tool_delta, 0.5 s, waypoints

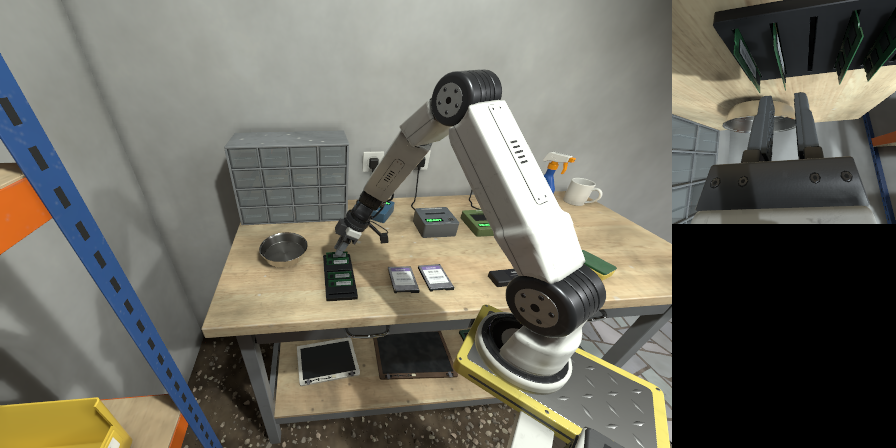R 9 517 648, -46 89 -3, 7 0 -100, 18. Camera 586, 0 55 83, 100 0 0

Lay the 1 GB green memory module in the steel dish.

R515499530499500499500
